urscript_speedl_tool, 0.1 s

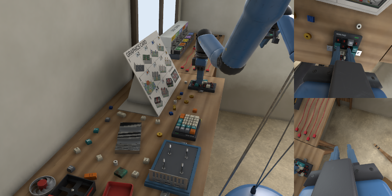R 599 372 1317, -10 82 56, 98 0 18, 28. L 272 518 1183, 0 100 -1, 33 1 94, 21. Base. Camera 564, 0 47 88, 100 0 0

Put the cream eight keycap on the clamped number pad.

speedl(in_tool([0.000, 0.000, 0.000, 0.00, 0.00, 0.00]), a=5) # right
rq_move(180) # right
speedl(in_tool([-0.006, -0.018, -0.020, 0.00, 0.00, 0.00]), a=5) # left
rq_move(168) # left
set_base([0.000, 0.000, 0.00])
